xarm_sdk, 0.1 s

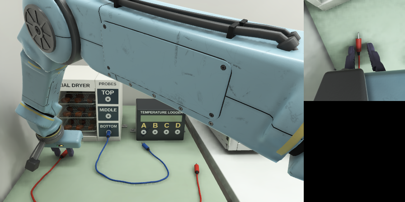R 615 435 19, 45 -4 -89, -9 -100 0, 28. Camera -14 233 396, 94 -10 -32, -10 -99 4
arm.set_servo_cartesian([615.2, 434.9, 19.1, 179.9, -27.0, -5.0])
arm.set_gripper_position(334)

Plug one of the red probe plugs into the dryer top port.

arm.set_servo_cartesian([618.0, 435.1, 14.1, 180.0, -27.1, -5.1])
